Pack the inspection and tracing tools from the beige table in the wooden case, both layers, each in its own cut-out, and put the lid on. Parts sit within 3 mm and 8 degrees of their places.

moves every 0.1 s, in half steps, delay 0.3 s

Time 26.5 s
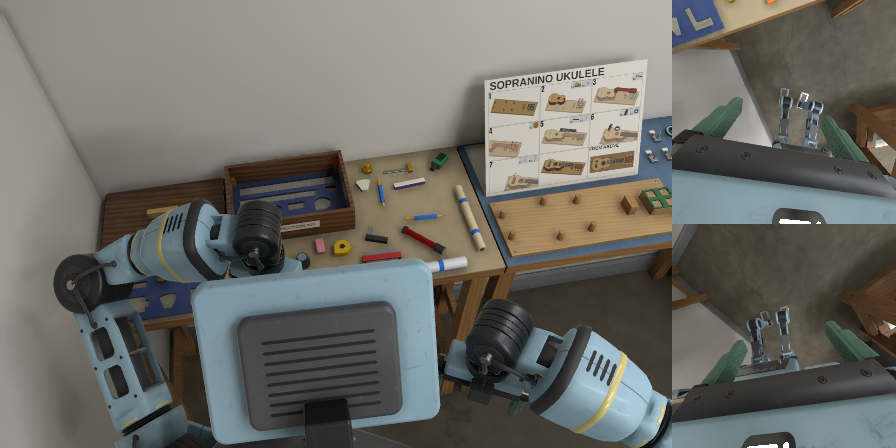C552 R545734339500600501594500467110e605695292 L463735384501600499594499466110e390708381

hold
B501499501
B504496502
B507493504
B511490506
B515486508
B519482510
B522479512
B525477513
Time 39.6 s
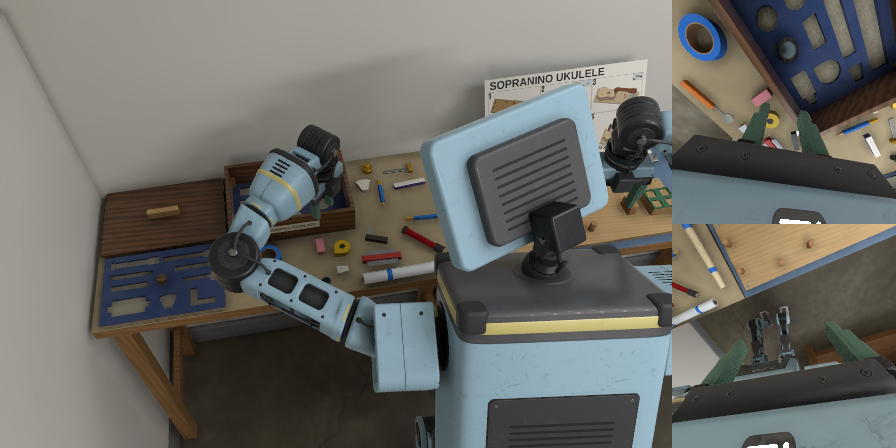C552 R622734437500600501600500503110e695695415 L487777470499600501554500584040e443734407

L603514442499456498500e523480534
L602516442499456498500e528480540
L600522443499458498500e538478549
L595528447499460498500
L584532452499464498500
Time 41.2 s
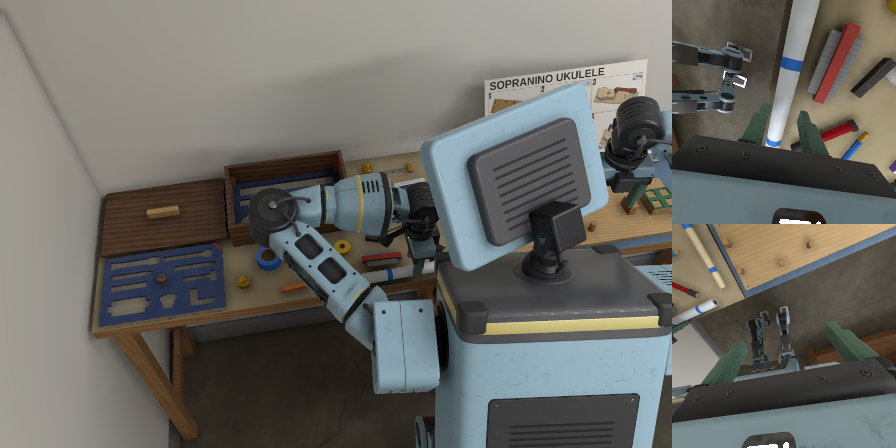C552 R622734437500600501600500503110e695695415 L535792443500600500484500599040e459729430

L499526498
L500522500
L500514500
L500508500500500500481
L500504500
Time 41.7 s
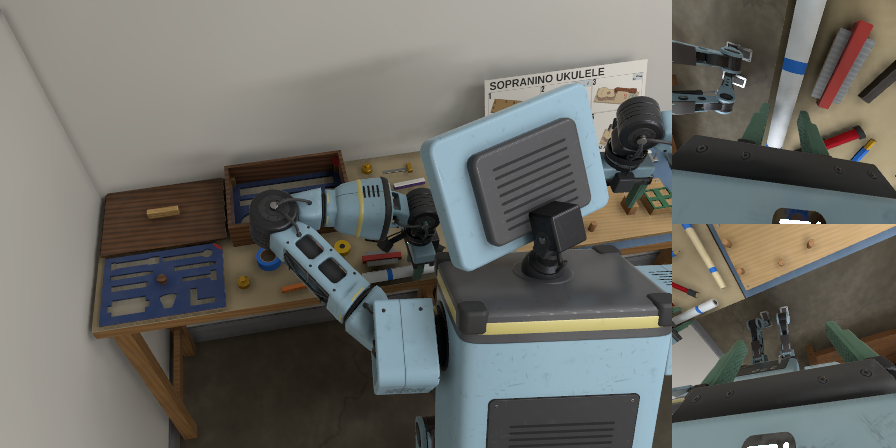C552 R622734437500600501600500503110e695695415 L535797442500600499483501599040e459732431

hold
hold
L500498500
L496490502e498488494
L490480508502500499497
L471466525
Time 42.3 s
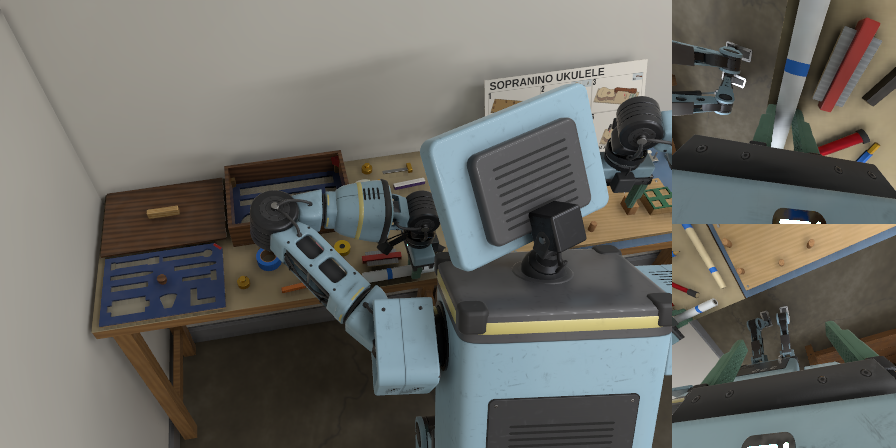C552 R622734437500600501600500503110e695695415 L535798442500600499483501599023e459733431

L450456542
L430450560503502501500
L415450572
L408450580503500501500e468496455
L406450581505500502500
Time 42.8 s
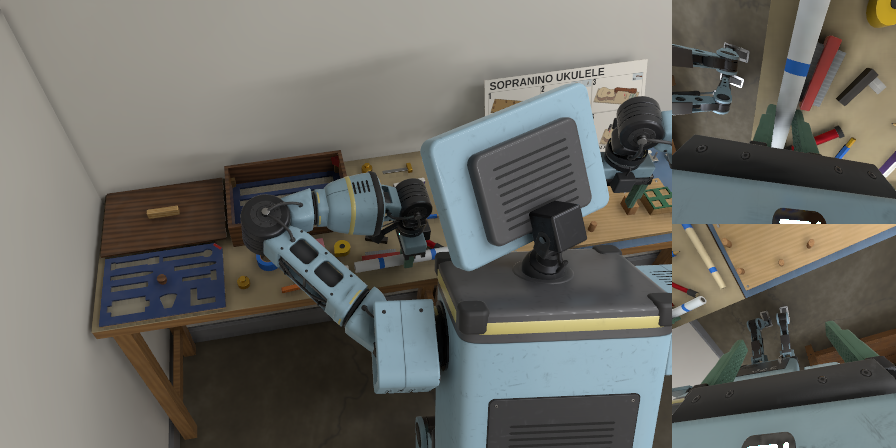C552 R622734437500600501600500503110e695695415 L527790449501600501484499599023e453730422

L406452581
L407454582504502500500
L405458583505502502500
L404462586e508490508
L404470588505500502500e513488516
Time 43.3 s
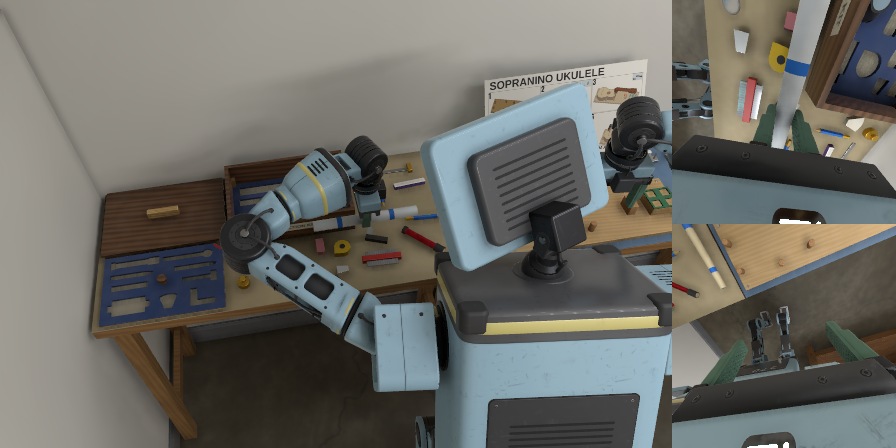C552 R622734437499600501600500503110e695695415 L501776471500600504484496599023e447730414

L404480588e519490525
L405500589505500502500
L408522591
L420554583503502503500
L434582571505502502500
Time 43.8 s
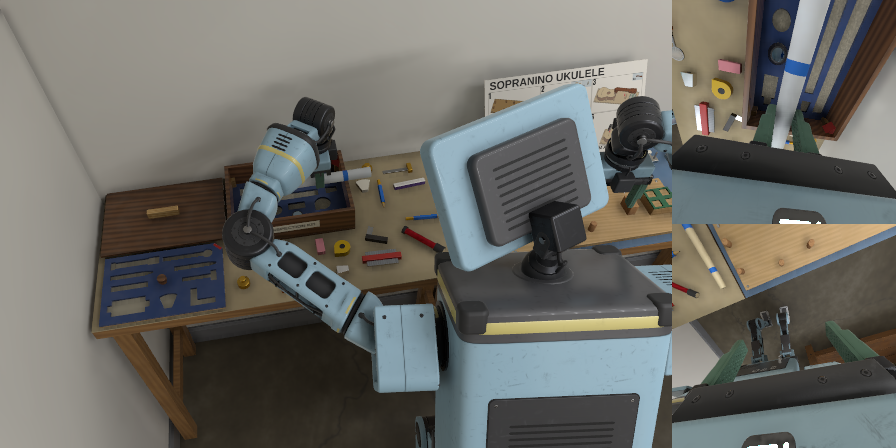C552 R622734437500600501600500503110e695695415 L474768494500600507485493599023e451729419

L458590550
L480582530
L494560518
L499538509
L500522504
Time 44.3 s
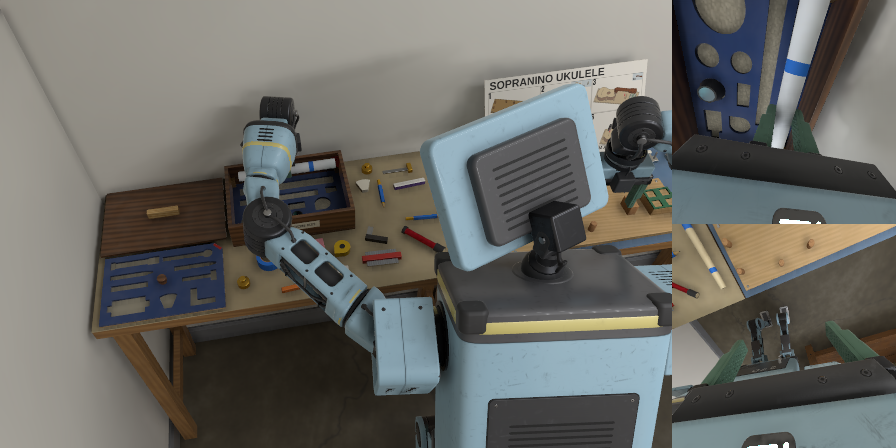C552 R622734437500600501600500503110e695695415 L456786511499600509486491599023e457737429

L501514502
L500506500
L500502500
hold
hold
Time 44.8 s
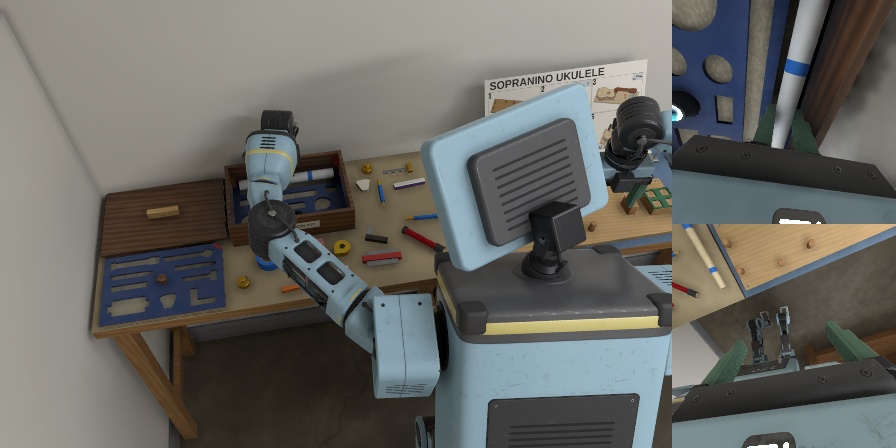C552 R622734437500600501600500503110e695695415 L456794513498599510486490599023e458739430

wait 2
L500500496500498500500
hold
L498500496
L499504498
L500508500
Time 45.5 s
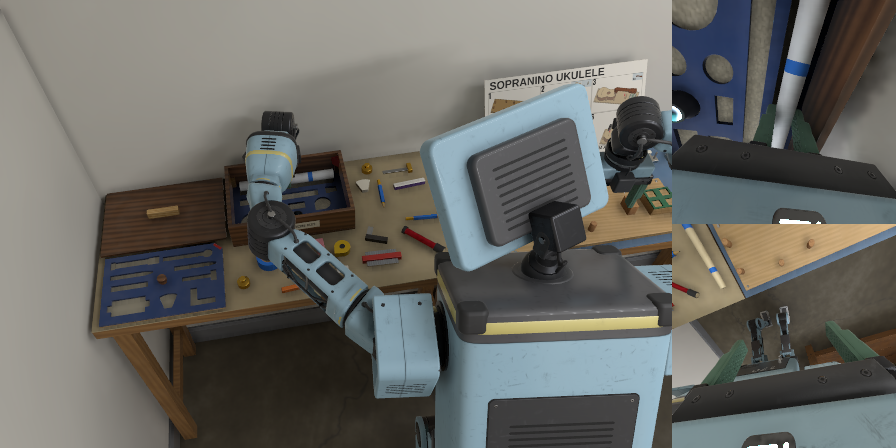C552 R622734437500600501600500503110e695695415 L456795513498599510485490598023e457740430

L500508500
L500506500
L500506500
L500504500
L500502500
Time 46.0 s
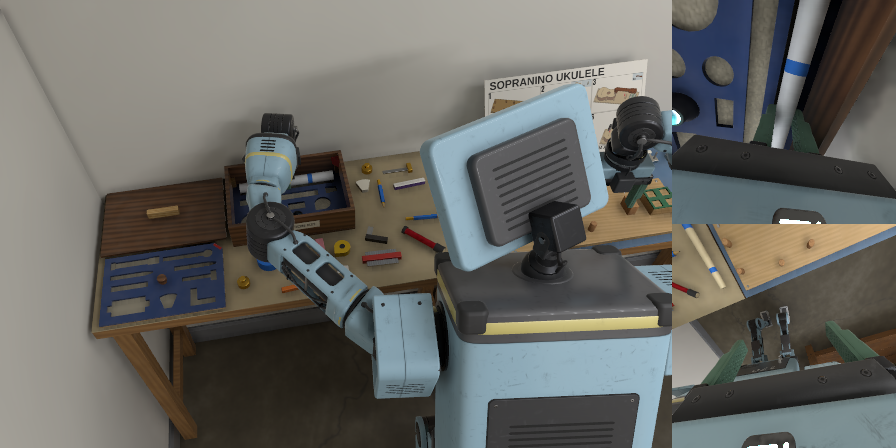C552 R622734437500600501600500503110e695695415 L455796512498599510485490598023e457740429

hold
L500504500500500500505
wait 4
L500500500
hold
hold
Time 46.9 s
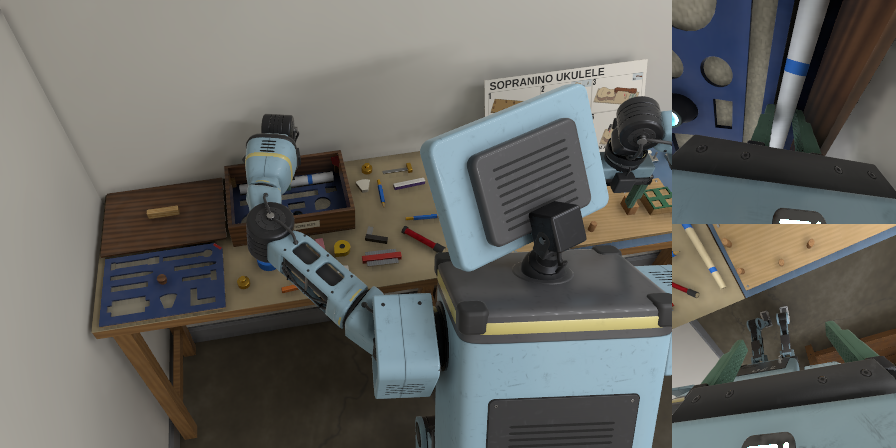C552 R622734437500600501600500503110e695695415 L455796512498599510485490598028e457740429

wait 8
L500500500500500500492
hold
hold
hold
hold
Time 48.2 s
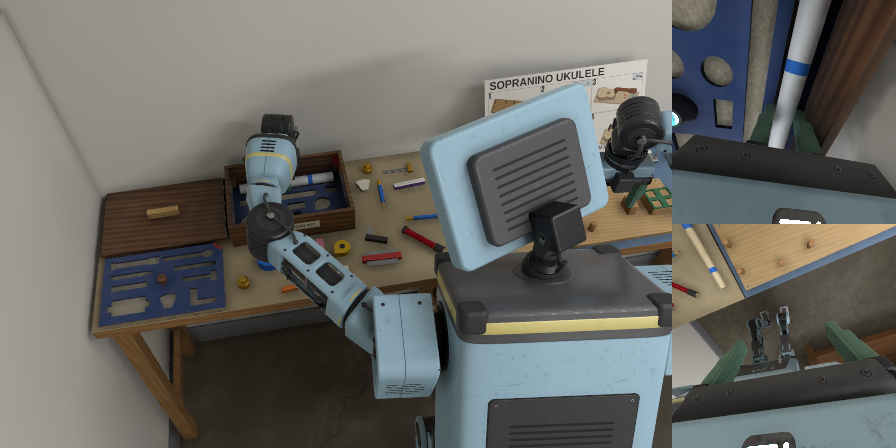C552 R622734437500600501600500503110e695695415 L455796512498599510485490598024e457740429

L500496500
L500488500
L499486498
L500490496
L498494496501500497500
hold
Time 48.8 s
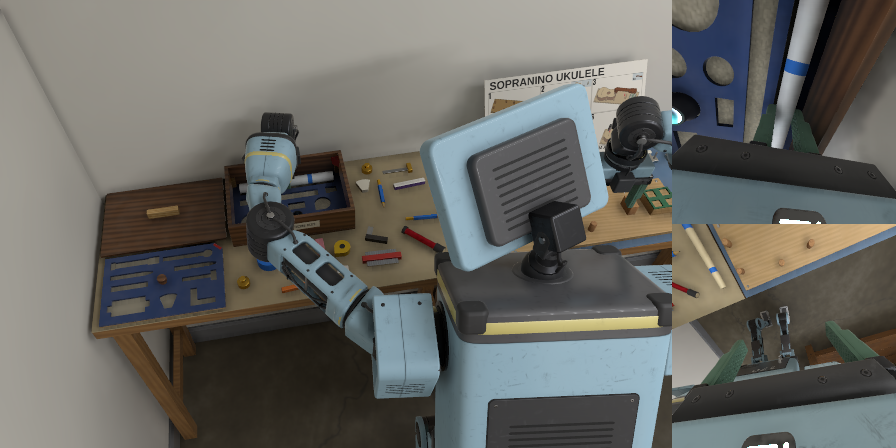C552 R622734437500600501600500503110e695695415 L455795512498599510485490598023e457740429

L500500500500500500500
hold
hold
hold
hold
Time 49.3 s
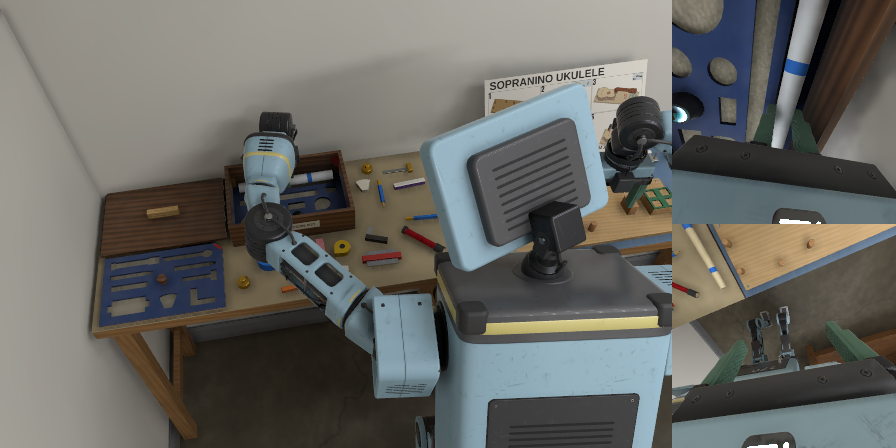C552 R622734437500600501600500503110e695695415 L455794512499599511485489598023e456739429

L501500502499500498500
hold
L503502501499500498500
L500504500
L500508500
L500510500
L500508500
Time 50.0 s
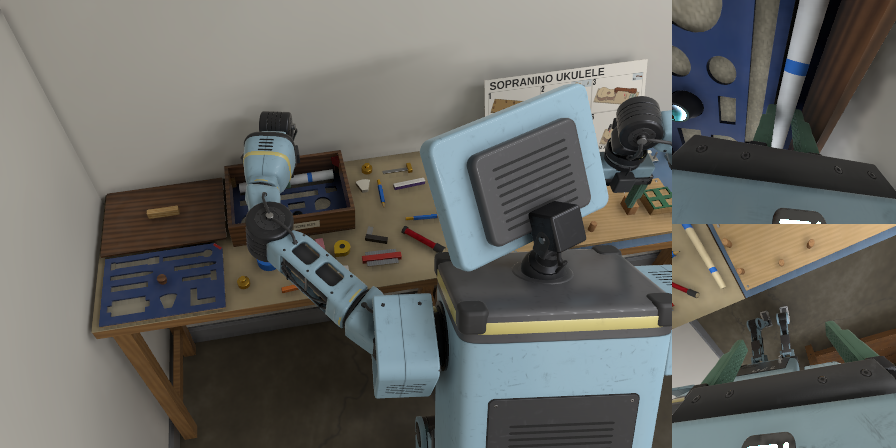C552 R622734437500600501600500503110e695695415 L456794512500600510485490598023e457740429

L500506500
L500508500
hold
L500500500
hold
hold
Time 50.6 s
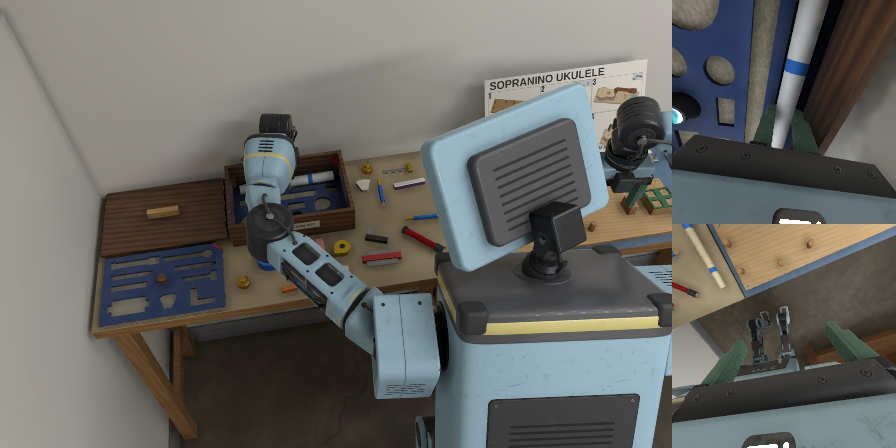C552 R622734437500600501600500503110e695695415 L456796512500599510485490598023e457740429

hold
hold
hold
L500500500500500500505
hold
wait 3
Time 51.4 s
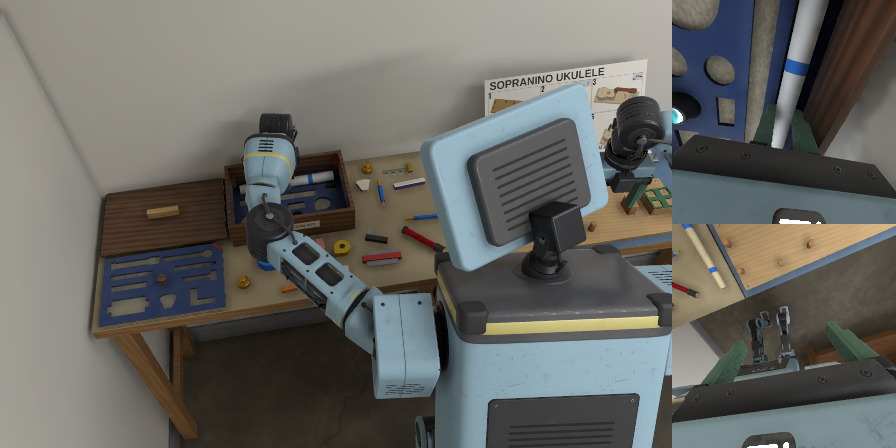C552 R622734437500600501600500503110e695695415 L456796512500599510485490598028e457740429

hold
L499490498
L500478496500498500500
L511456491500494500500
L527438487499490498505
L554434479498480496500
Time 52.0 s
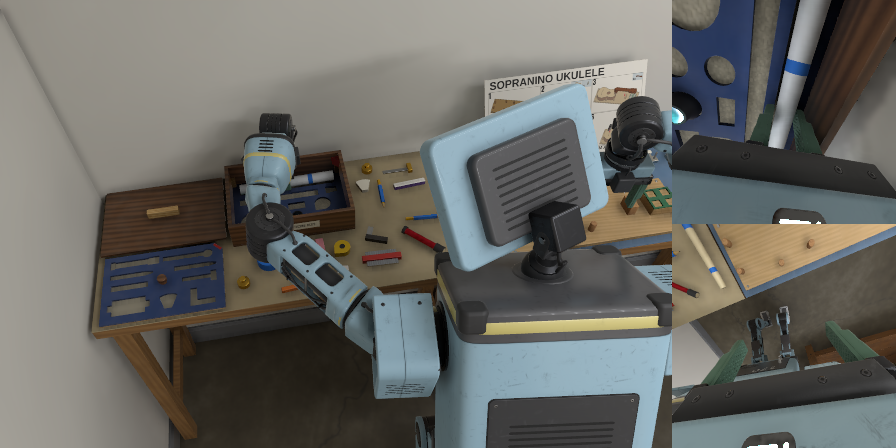C552 R622734437500600501600500503110e695695415 L456794512500599510485490598028e456739429

L582444472497470497500
L600460469497462497500
L611476469497458497500
L611492469496458495500e514482512
L612500473496458495500
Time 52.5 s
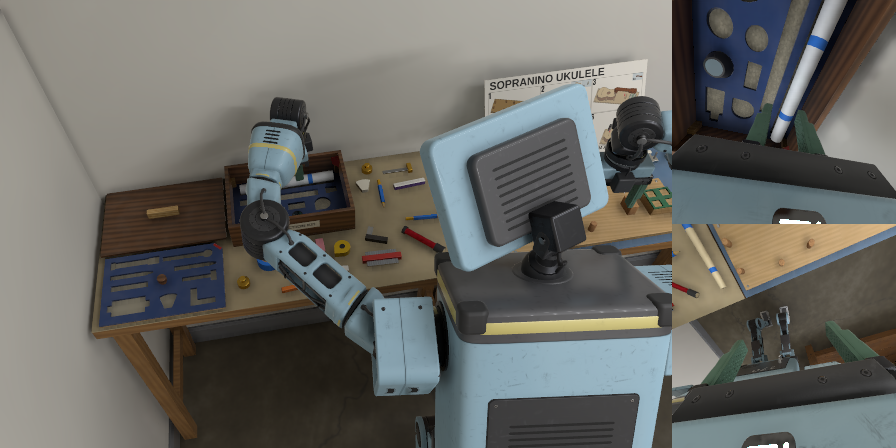C552 R622734437500600501600500503110e695695415 L470779507500600509466491594033e455733426

L614506472496456495500
L614512472497456497500
L612516473497456497500
L613518475497456497500e542488534
L611520475497458497500
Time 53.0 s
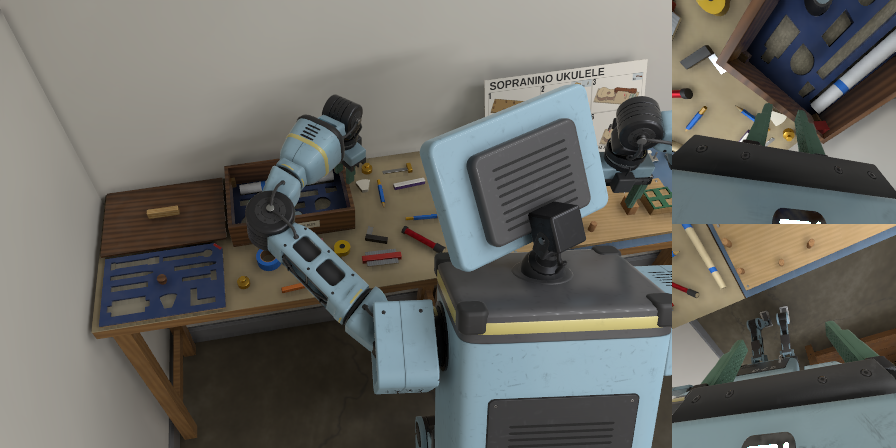C552 R622734437500600501600500503110e695695415 L501778499500600507431495573033e461730431

L613520475497458497500
L612520473497456497500
L610520473497456497500
L611520475497458497500e574490536
L611520475497458499500e577492533
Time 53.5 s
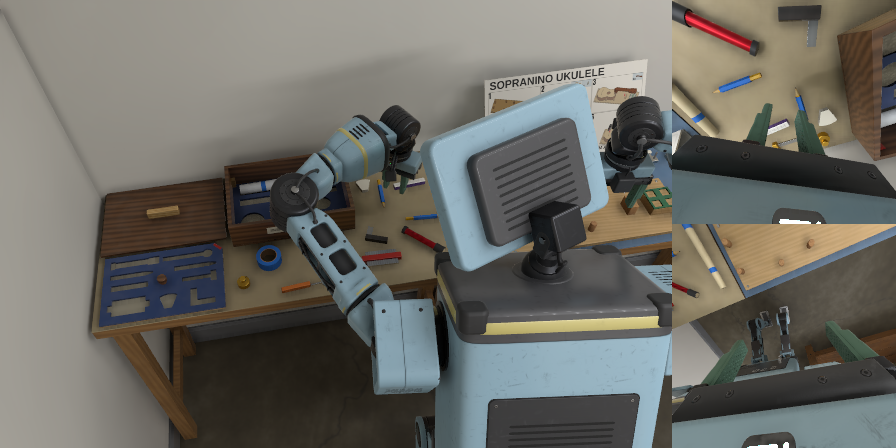C552 R622734437500600501600500503110e695695415 L533783492500600504408499539033e475728442

L605518476497458499500e578498530
L597520477497462499500
L577516481497470499500
L555512486497478499500
L531510491500488500500
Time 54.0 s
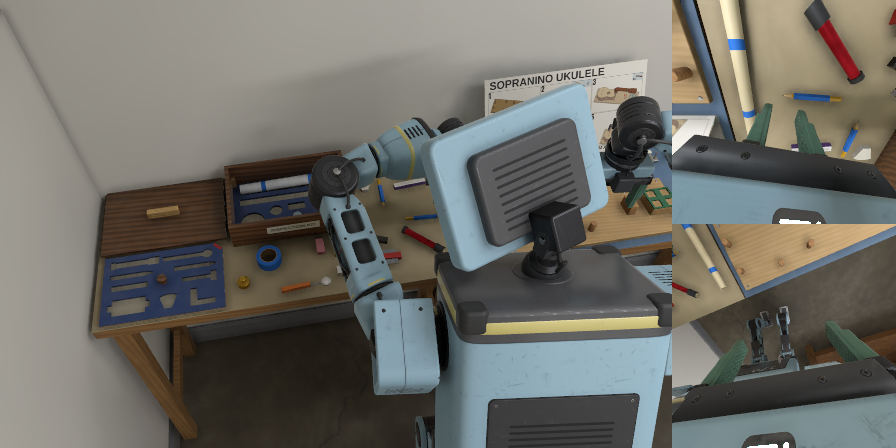C552 R622734437500600501600500503110e695695415 L563788485500600501400500500033e495727451

L516510496500494500500
hold
L500502500
hold
hold
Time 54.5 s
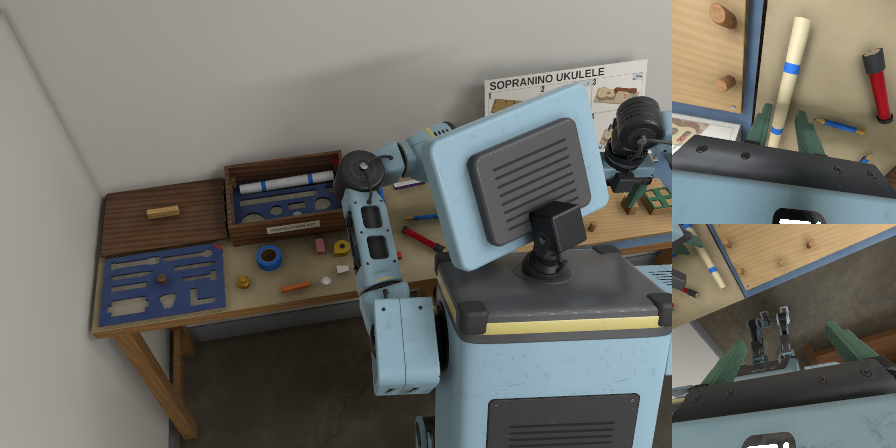C552 R622734437500600501600500503110e695695415 L574792482500600500401500485033e503728453

hold
L494494502500502500500
L486488504502506499500
L464486508502514499500
L441484514502522499500
L415482520502532499500
L400480525503538501500
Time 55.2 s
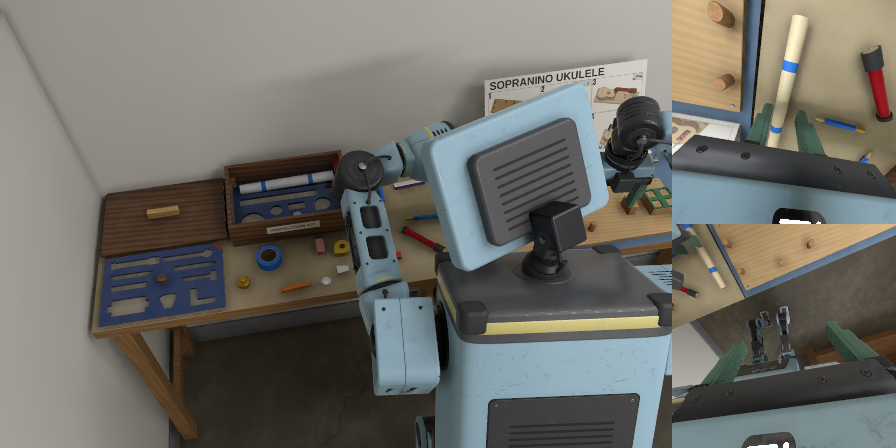C552 R622734437500600501600500503110e695695415 L571790483501600501401501489033e499727452

L393480525503540501500e423494467
L392480526503542501495
L390480527503542503500
L392480526503542503500
L390480527503542501500
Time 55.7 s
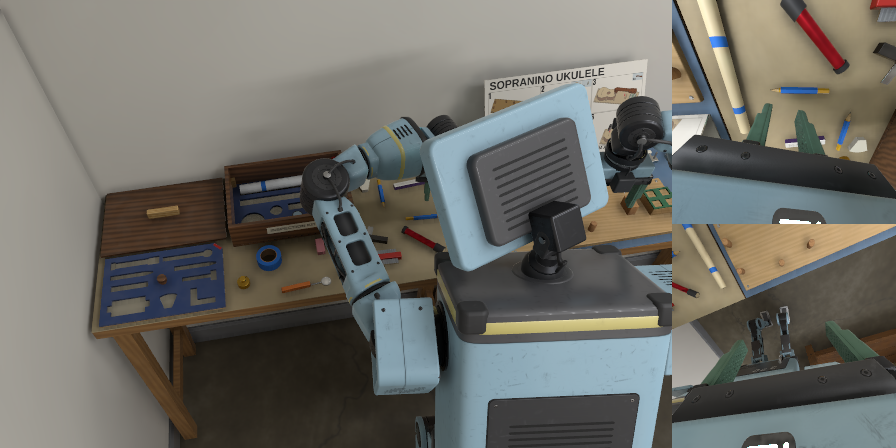C552 R622734437499600501600501503110e695695415 L546785489501600503402500522033e478727444

L389480525503542503500
L392482526503542503500
L392482528503542503500e462502466
L390486527502544504500e467502468
L390486527503544503500e475502476
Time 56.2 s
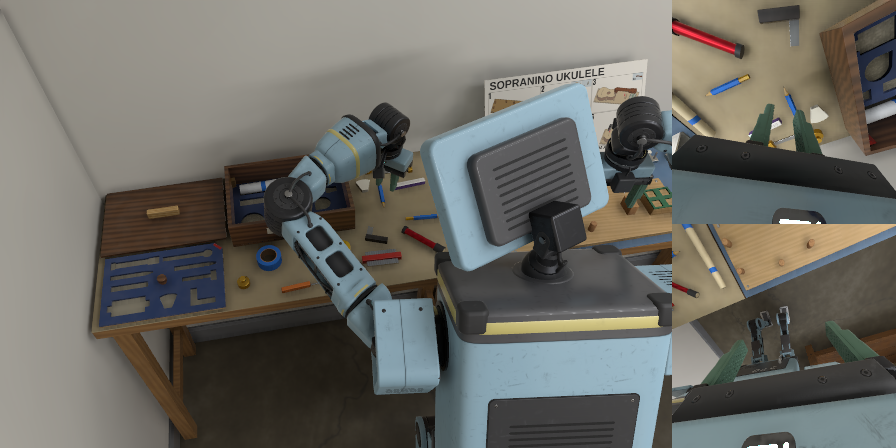C552 R622734437500600501600500503110e695695415 L515779496501600506419497558028e463730433

L390490528503542503500
L390494528504542505500
L389502529504544505500
L393512529504542505500
L402524530504538505500
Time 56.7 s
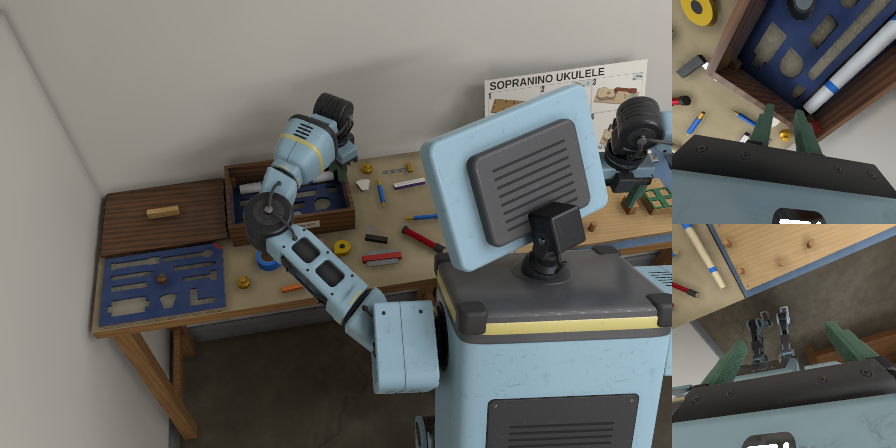C552 R622734437500600501600500503110e695695415 L484776503501600508448494585028e456731427

L417538530503534503500
L445544523503524503500
L471544514503512503500
L490534508501504502500
L500522504
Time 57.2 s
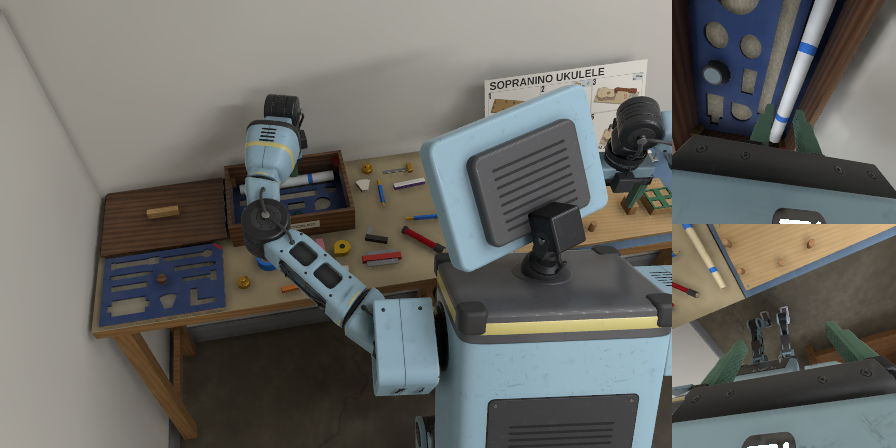C552 R622734437500600501600500503110e695695415 L458782510502599510482490598028e456736428

hold
L500504500
L500500500
hold
hold
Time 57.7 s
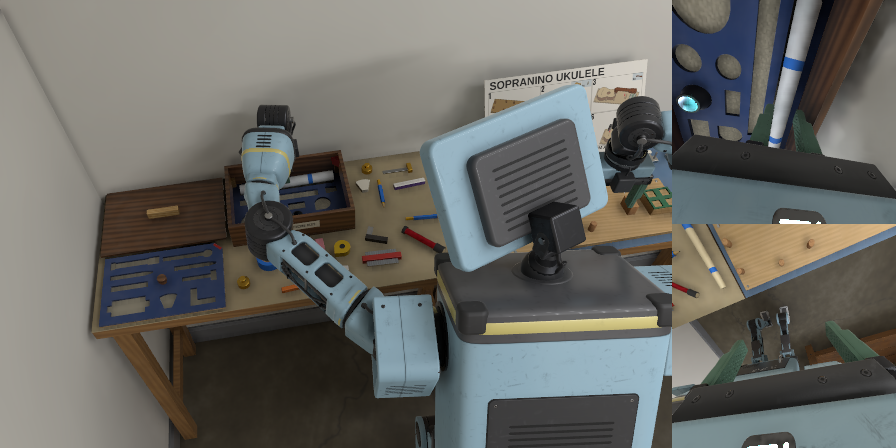C552 R622734437500600501600500503110e695695415 L456789512501599511485490598028e457739429

hold
L501514502
L502528504
L502532504
L501526502
L501516502
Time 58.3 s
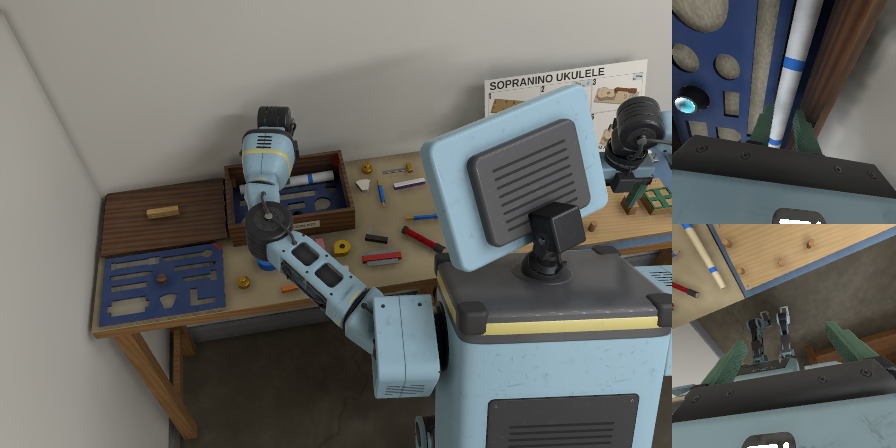C552 R622734437500600501600500503110e695695415 L456792512501599511485490598028e457740429

L498510501500500500492
hold
hold
hold
L500502500
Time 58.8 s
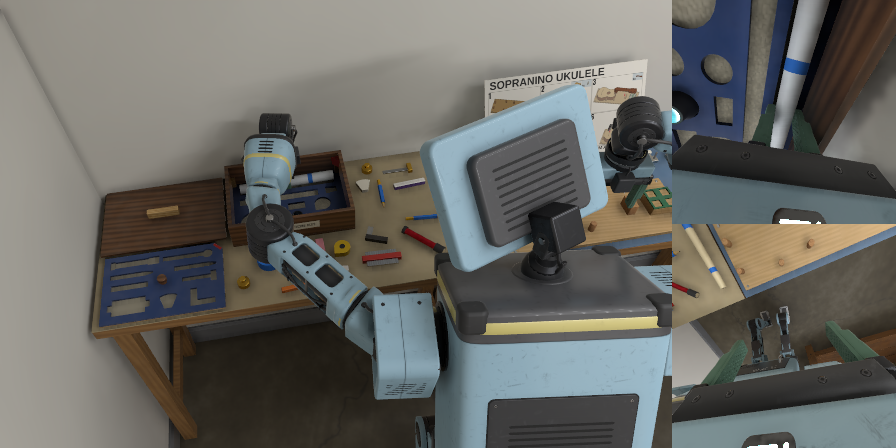C552 R622734437500600501600500503110e695695415 L456796513501599511485490598024e457742430

L500498500
L500492500e501486497
L499490498499500503500e501488497
L497492499500500506500
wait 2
L500498500498500501500
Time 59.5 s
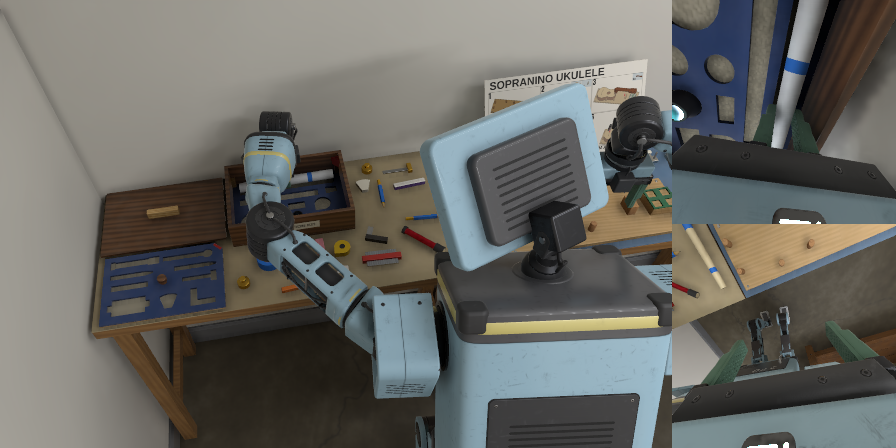C552 R622734437500600501600500503110e695695416 L456794512499599510485489598023e457740429

hold
L500500500
hold
hold
hold
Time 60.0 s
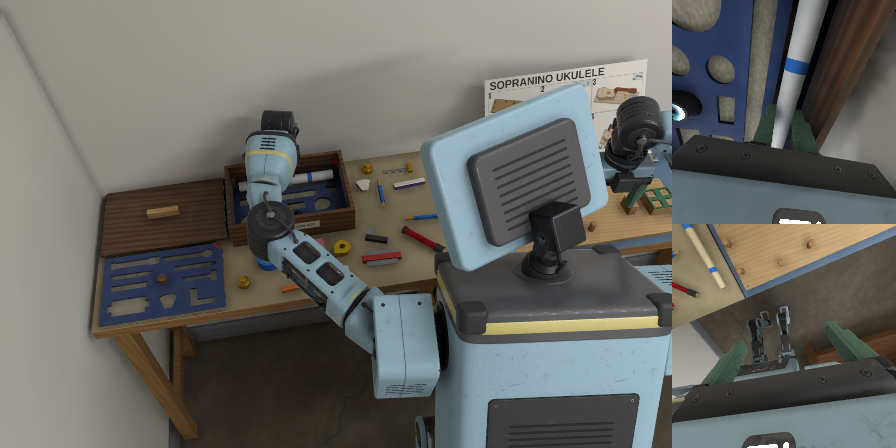C552 R622734437500600501600500503110e695695415 L455794512498599510485490598023e457740430

hold
L502500499501500497500
L501502497502500495500
L501502497500500496500
hold
L500504500499500498500
L500510500
L500510500
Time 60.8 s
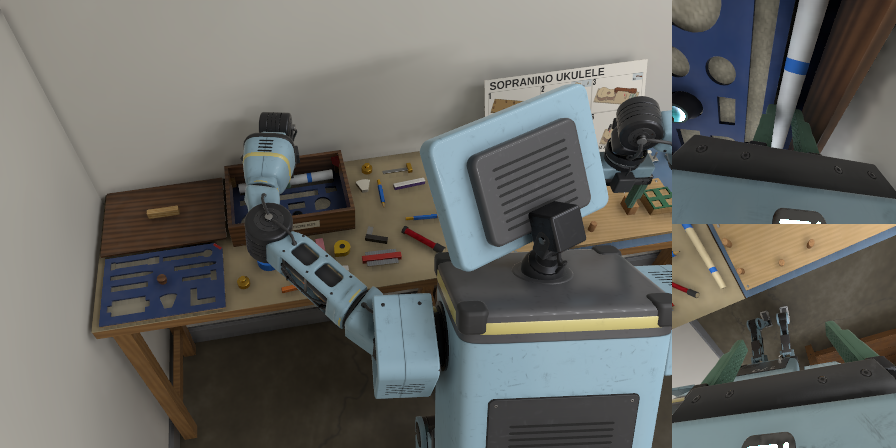C552 R622734437500600501600500503110e695695415 L456794512500599510485490598023e456740429

L500508500
L500506500
L500506500
hold
L500504500500500500510
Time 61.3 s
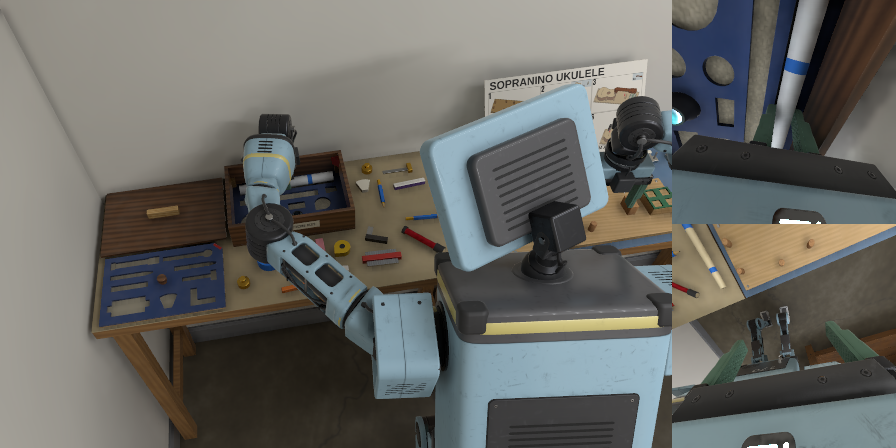C552 R622734437500600501600500503110e695695415 L456796512501599510485490598023e456741429

L500504500500500500505
L500500500
hold
hold
hold
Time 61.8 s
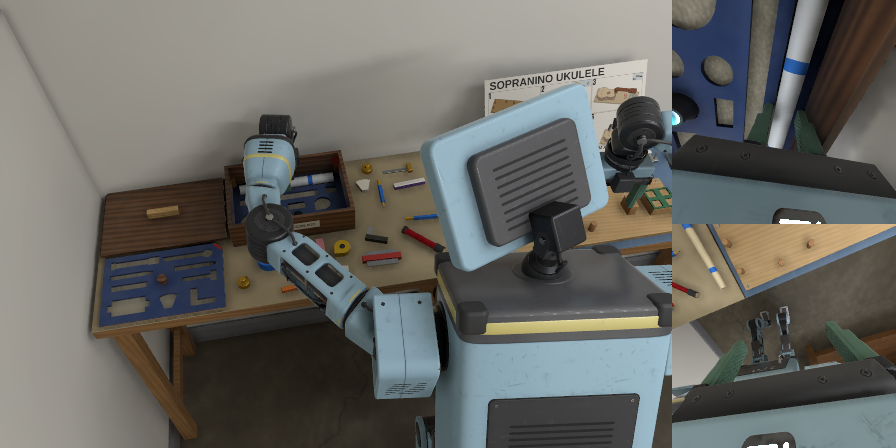C552 R622734437500600501600500503110e695695415 L456796512501599510485490598028e456741429

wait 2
L499490498
L503478497
L511456491500496500500
L526438485499490498505
L554432478499478498500
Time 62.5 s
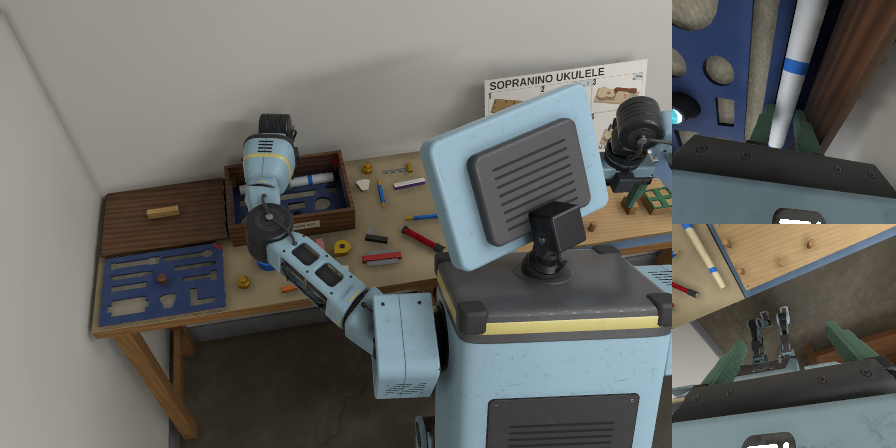C552 R622734437500600501600500503110e695695415 L456794512501599510485490598028e456740429

L581440471497468497500
L599456467497462497500
L610474467496458495500
L614488467496458495500e513480510
L613498470495458498500
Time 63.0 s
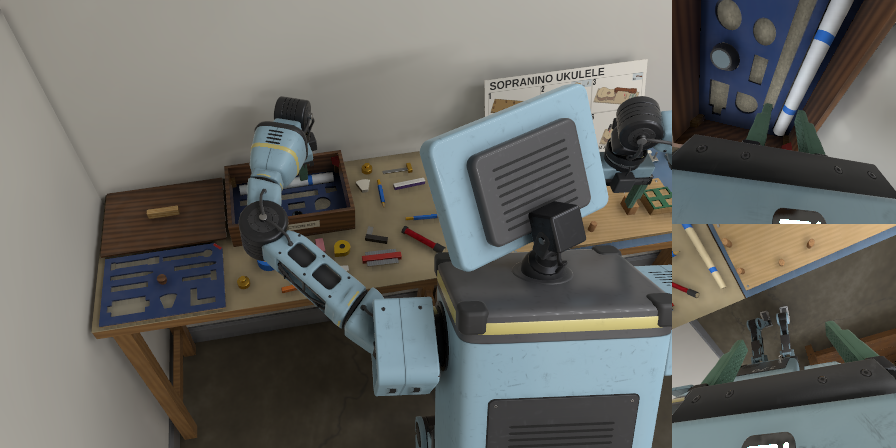C552 R622734437500600501600500503110e695695415 L473778506500600510463491592033e455734426

L616504471495456498500
L614508472496456495500
L614512472496456495500
L613514470497456497500
L614516472497456497500e547486535
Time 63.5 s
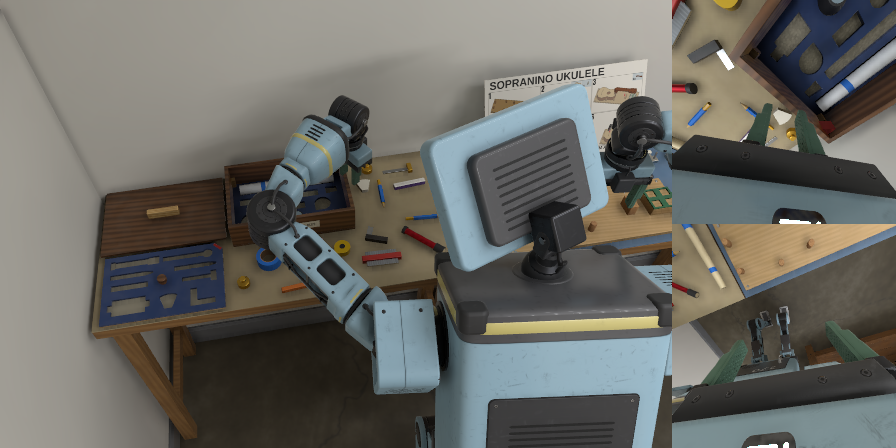C552 R622734437500600501600500503110e695695415 L505778498500600507429496570033e460730431

L612516473497456497500
L614518472497456499500
L612520473497458499500
L612520473497458497500
L610520472497456497500
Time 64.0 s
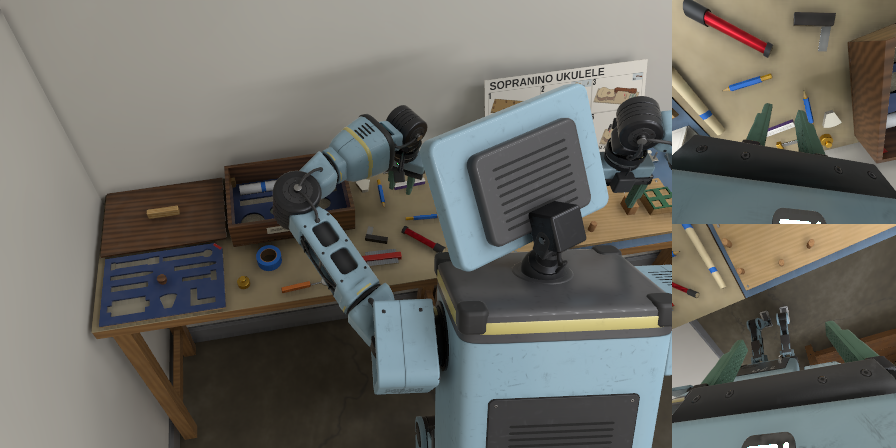C552 R622734437500600501600500503110e695695415 L536782490500600504406499535033e475727441

L604522474497458499500e577494529
L598524474497462499500e580494525
L577522481498470501500
L553518487500480500500
L529518492499488498500
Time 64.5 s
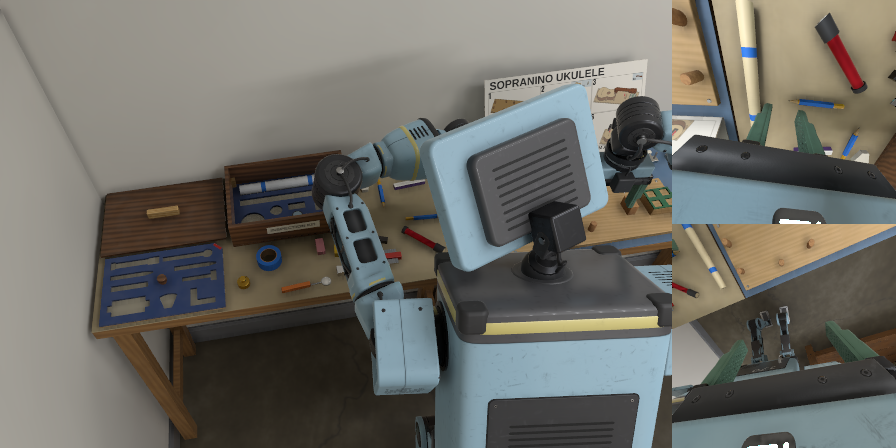C552 R622734437500600501600500503110e695695416 L566788483500600501400500496033e495727450

L511516495
L502510499
hold
hold
hold
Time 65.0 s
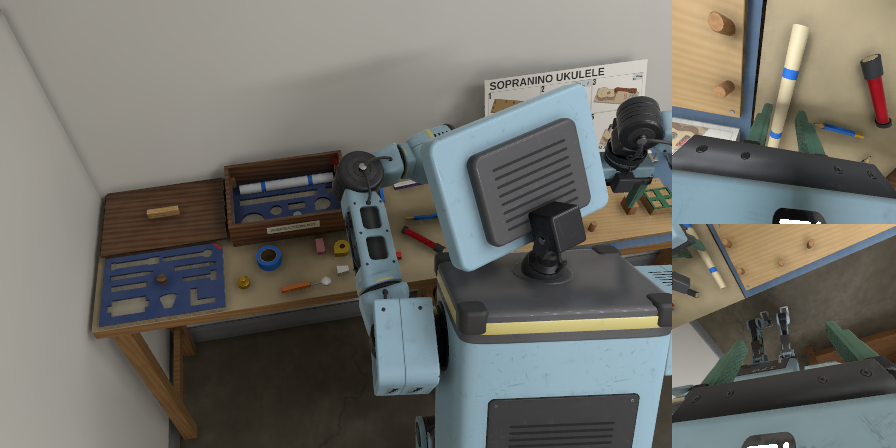C552 R622734437500600501600500503110e695695415 L574792481500600500401500486033e502728452

hold
L501514502
L503526501500498500500
L503528501
L502524499
L500516500
L500508500500500500482
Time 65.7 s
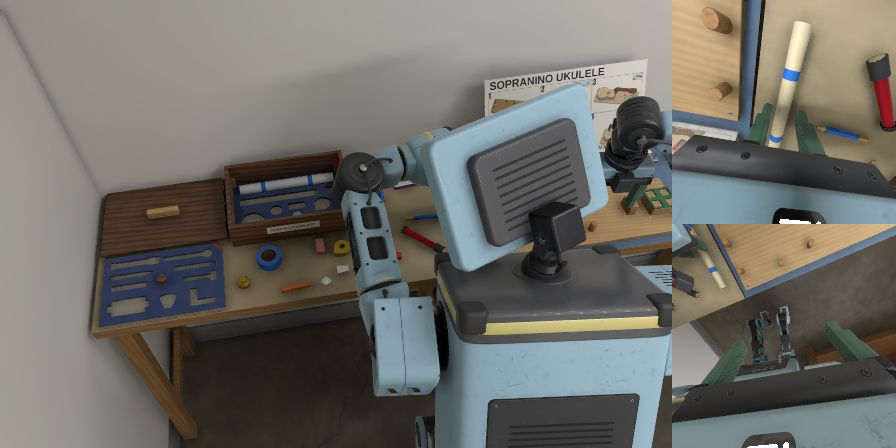C552 R622734437500600501600500503110e695695415 L574796481500600500401500485033e502731453

hold
L500502500
hold
L500498500
L498490501500502500496
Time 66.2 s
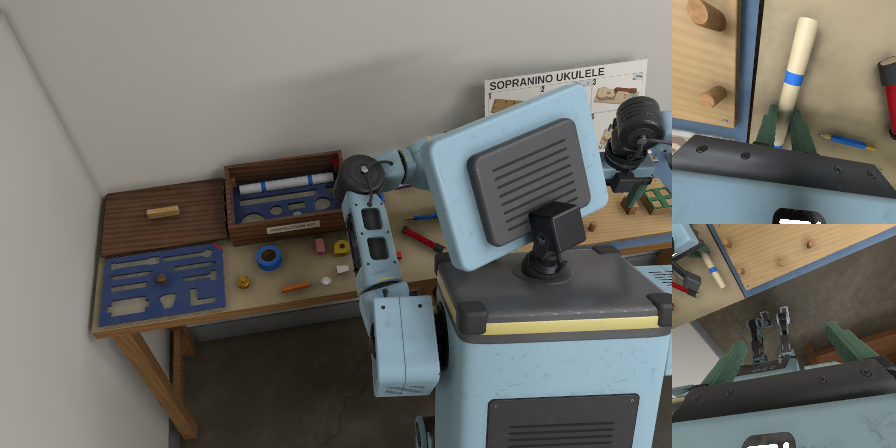C552 R622734437500600501600500503110e695695415 L574799481500600500401500485018e502732453

L494478502
L477460503500508500500
L457446505500516500500
L427446511500526500500
L403450517500536500500
L391460519498540501500
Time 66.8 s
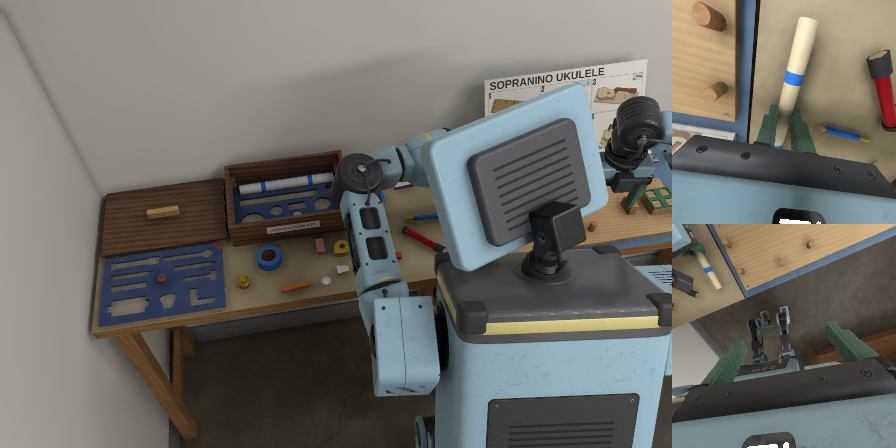C552 R622734437499600501600500503110e695695415 L571792481500600500400500490018e498728451

L387468521498540501500e421490461
L385474520501542502500e425496460
L385478520501544502500e428504458
L385482520500542500500
L385484520500542500500
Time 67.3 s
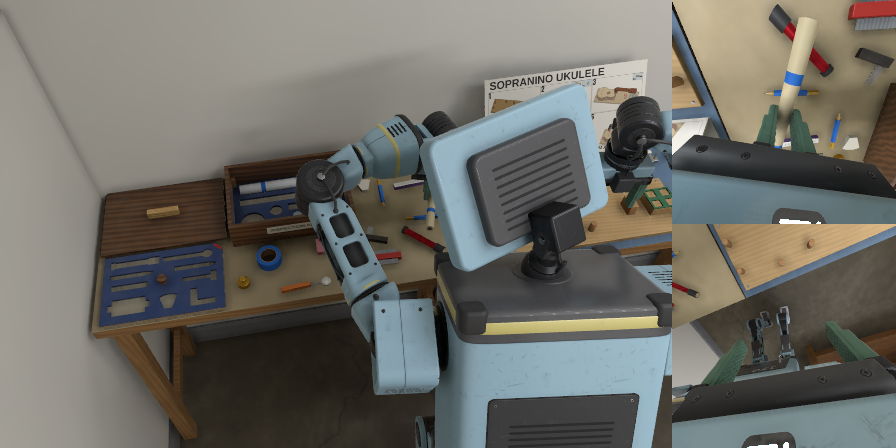C552 R622734437499600501600501503110e695695415 L542781486501600500403501525018e476726442

L385486520498544501500
L385488520499544503500
L385492520501542502500
L383494521500544500500e466506466
L383498521500544500500e473504472
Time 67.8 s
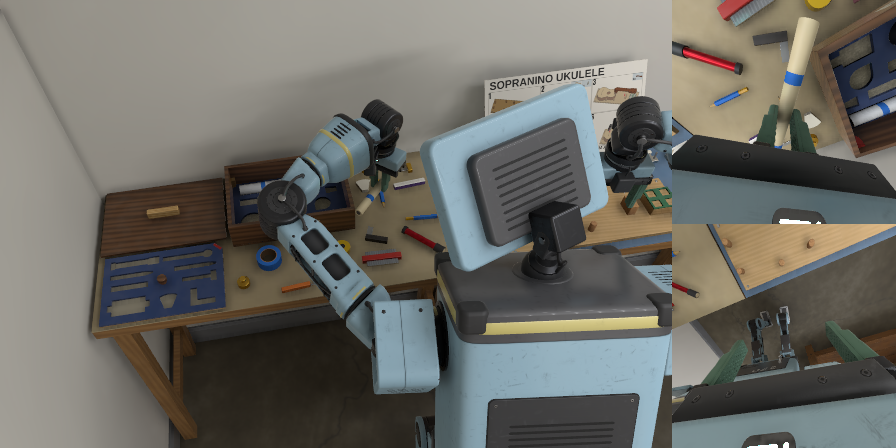C552 R622734437500600501600500503110e695695415 L510776492500600499421501562018e461730431

L384502523500544500500e480506478
L384510523500544500500
L386520522501542502500
L392534521503540501500
L404550519503538501500
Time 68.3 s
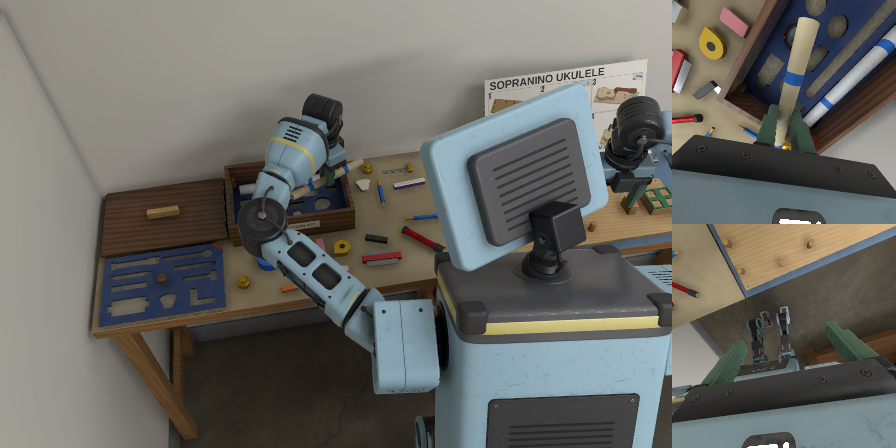C552 R622734437500600501600500503110e695695415 L478776497500600499453501588018e454732424

L430560514501528502500
L457562511501516502500
L481550506500508500500
L494532502
L500518500
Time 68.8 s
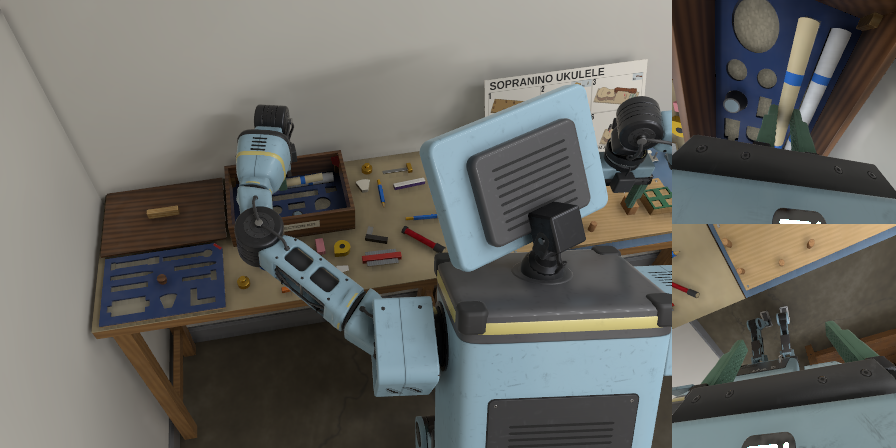C552 R622734437500600501600500503110e695695415 L452788501500600499483501599018e453739424

L500512500
hold
hold
hold
hold
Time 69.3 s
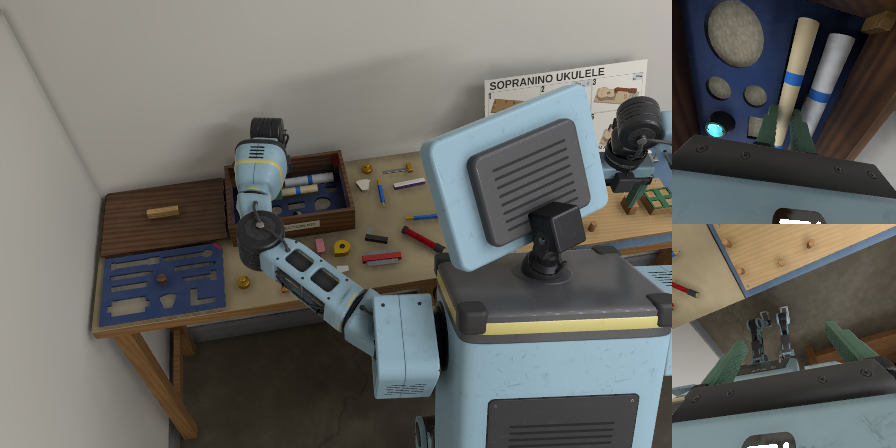C552 R622734437500600501600500503110e695695415 L451795501500600499485501599018e452741425

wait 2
L502500499
L502504499
L499508498
L499510498
L500508500
L501506502
hold
